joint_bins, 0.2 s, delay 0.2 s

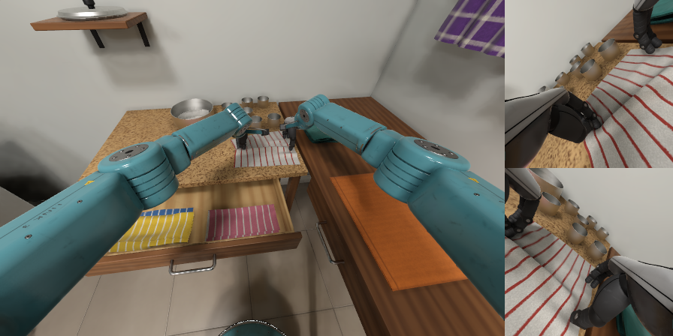R joints 89 12 -79 39 60 -50 26, 757 -145 810, 1 0 -100, 99 13 1, 58, tips 15 10 124, 21 83 125, 4 83 125. L joints 88 -5 -80 31 42 -58 54, 736 43 795, 2 0 -100, -99 -13 -2, 0, tips 16 -53 118, 25 -47 122, 4 -57 125. Torso joints 203. Base. Head 0 47. Camera 193 0 1255, 68 0 -73, 0 -100 0

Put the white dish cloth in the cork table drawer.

128 128 128 128 128 128 128 154 128 128 128 128 128 128 128 128 128 129 130 129 132 128 125 129 0 128 126 128 128 129 128 128 128 128 128 128 128 128 128 128
